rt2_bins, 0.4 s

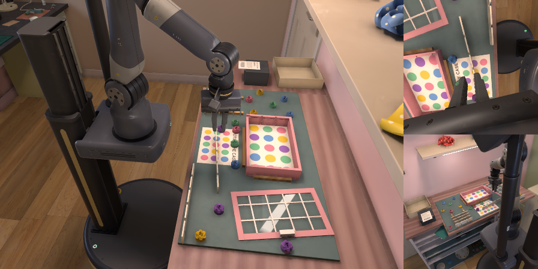R 374 -110 168, 0 0 -100, -99 -14 0, 16. Base. Camera 391 -794 734, -8 75 -66, 99 10 0

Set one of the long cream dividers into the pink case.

0 128 126 66 128 128 119 218 128 128 128
